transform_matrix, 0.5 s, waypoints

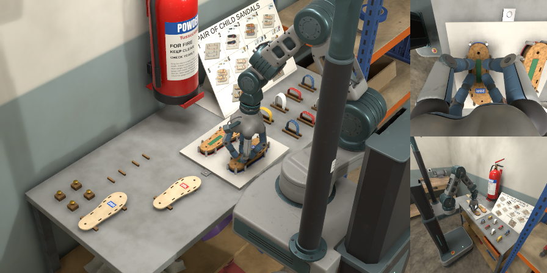R 341 -95 51, 0 11 -99, 70 -71 -7, 26, tips 0 -23 157, 23 0 157, 0 23 157, -23 0 157. Base. Camera -504 1022 1263, 52 -58 -63, -74 -67 0
matrix: 0.717 0.697 0.003 0.341 0.693 -0.713 0.105 -0.095 0.075 -0.074 -0.994 0.051; gripper: 0.026; thumb: 0.000 -0.023 0.157; index: 0.023 0.000 0.157; middle: 0.000 0.023 0.157; ring: -0.023 0.000 0.157
base: 0.000 0.000 0.000

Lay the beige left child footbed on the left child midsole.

matrix: 0.585 0.811 -0.012 0.355 0.809 -0.582 0.080 -0.045 0.058 -0.057 -0.997 0.077; index: 0.024 0.000 0.157
